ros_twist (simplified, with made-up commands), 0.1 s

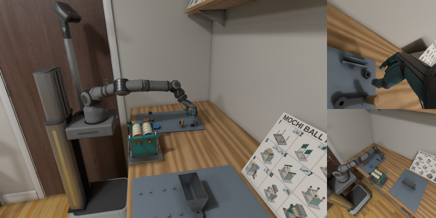R 667 -133 901, -1 0 -100, 82 -58 -1, 22, tips 12 16 104, 13 63 105, 5 37 62. Base. Camera 379 -1203 1391, 10 93 -37, 99 -13 -5

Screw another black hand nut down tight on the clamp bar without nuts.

twist: {linear: {x: 0.017, y: 0.000, z: -0.057}, angular: {x: -0.06, y: -0.04, z: 0.08}}
gripper: {position: 0.022}
thumb: {thumb_x: 0.000, thumb_y: 0.000, thumb_z: 0.000}
index: {index_x: 0.000, index_y: 0.000, index_z: 0.000}
middle: {middle_x: 0.000, middle_y: 0.000, middle_z: 0.000}
cmd_vel: {linear: {x: 0.000, y: 0.000}, angular: {z: 0.00}}
